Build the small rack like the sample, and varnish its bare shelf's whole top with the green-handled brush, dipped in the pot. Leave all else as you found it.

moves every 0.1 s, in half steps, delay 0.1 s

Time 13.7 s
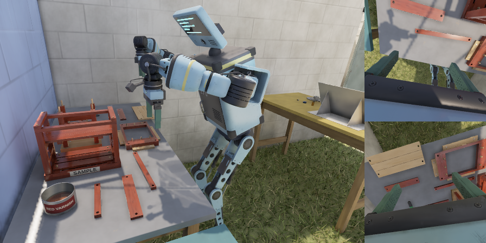C522 R435565609503600493535492407110e467540677 L474577440500600500462500593110e547542428

R500490494509498504500e491486485
R500490496507498503500e495486491
R502492496e497486492
R501494498504498502500
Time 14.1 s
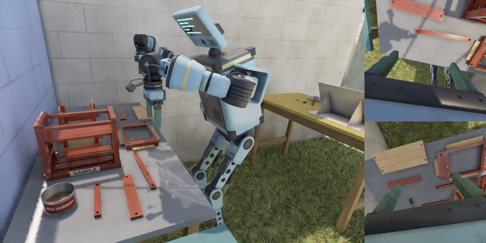C522 R435563608500600499537499407110e465537674 L474577440500600500462500593110e547542428

hold
hold
hold
R502490501e496506498 L499490502499500502500e497506501
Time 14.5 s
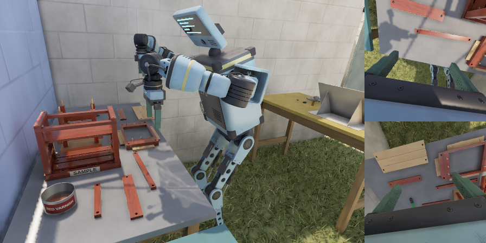C522 R435562608500600500537500407110e465536673 L474577440500600500462500593110e547542428

R504472502499500502500e494508493 L499468502e493510506
R504454502498500504500e496498490 L502448501498500504500e490506513
R502446501e505478489 L503442499e492496520
R502450501e512460492 L502450501e489488526
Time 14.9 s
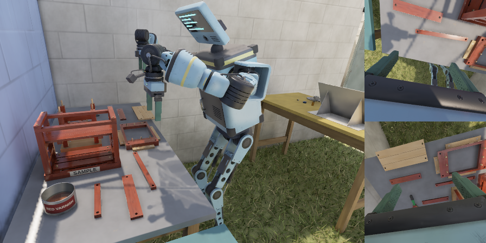C522 R436554608498600499537500407110e464536671 L474568440497600499463500593110e546543429

R500464500e514460493 L500466500e488490530
R496484500502500496500e517468494 L498488499502500496500e494490530
R493504497 L496510498502500496500e495494522
R494512498502500496500 L496516498
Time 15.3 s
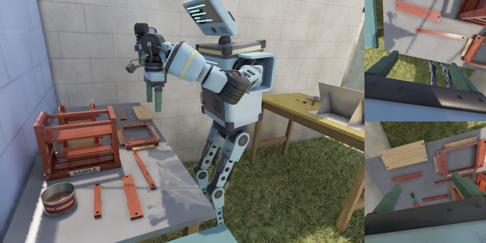C522 R435547608499600500537500407110e467528670 L474562440499600500462499593110e544540436

hold
hold
hold
R490518509500514504461e506500511
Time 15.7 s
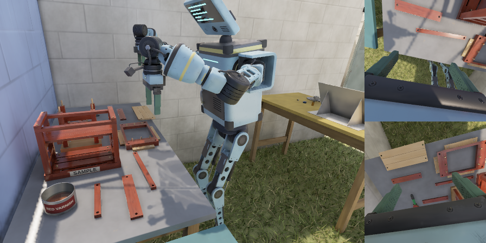C522 R435549607501600500537500407110e467528669 L473564440500600500463500593110e544541437

R472542517500528506500e514496523
R457562526500538506500e517502526
R448574533499548508500e514514523
R444584536500552511500
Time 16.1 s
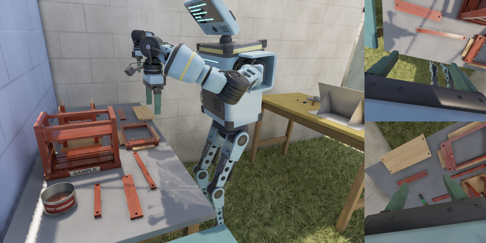C522 R429557611497600501520501402075e469528673 L474564440499600500463500593110e544541436

R444588536500552511500
R444584536500552511500
R444586536501554509500
R444586536503554510500
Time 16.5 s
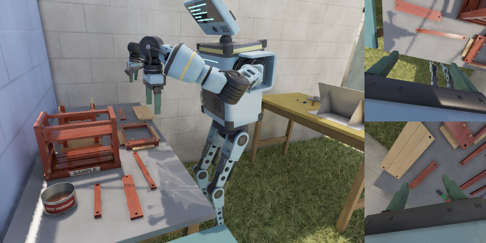C522 R416578619490599503476501403071e471534676 L473564440499600500463500593110e544541437

R444584536503552508500
R446584537505552509500
R446586537505552509500
R446586537506552507500
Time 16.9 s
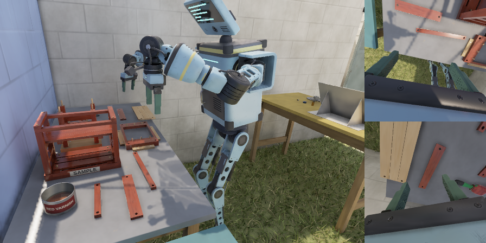C522 R404597627487599511439501420071e469540673 L473564440499600500463500593110e544541437

R449586535506552507500
R452582534508550507500
R455574531506546507500
R465558522504536506500
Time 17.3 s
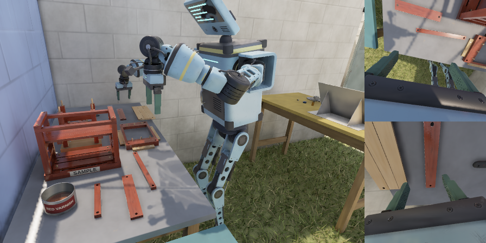C522 R392615635489597520414501449071e465548664 L473564440499600500463500593110e544541437

R477538514503524503500
R489518506501512503500
hold
hold
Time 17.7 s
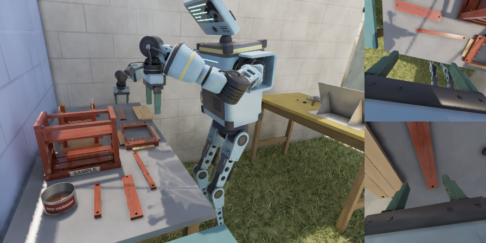C522 R388622638490597523407499463071e462553657 L473564440499600500463500593110e544541437

hold
hold
R494526493501500498500e493506480
R492552488e489518463
R492568488503498499500
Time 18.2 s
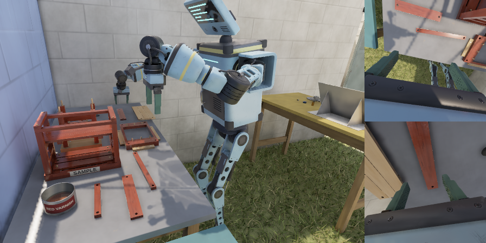C522 R388624637490597524407499463071e462553655 L474564440499600500463500593110e544541436

R494566493
R499560497
R500546500
R500526500
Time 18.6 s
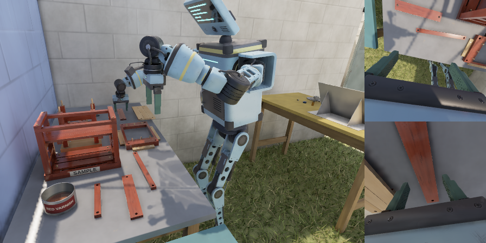C522 R386638635490596525407500462071e460560647 L473564440499600500463500593110e544541436

hold
hold
hold
hold
R500504500
